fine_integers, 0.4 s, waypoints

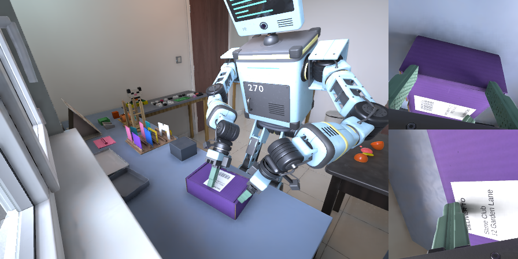R 657 109 91, 57 9 -82, -81 -11 -58, 0. L 586 221 84, 6 -46 -88, 99 14 0, 91. Base. Camera 1029 474 552, -59 -69 -41, -74 67 -7
65671,10864,9064,-19721,17216,-5297,0,58610,22122,8422,17953,20730,-4498,9075,0,0,0

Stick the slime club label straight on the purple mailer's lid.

63696,10563,8560,-19737,17241,-5301,363,58545,22204,6838,18069,20824,-4335,9023,5,2,0
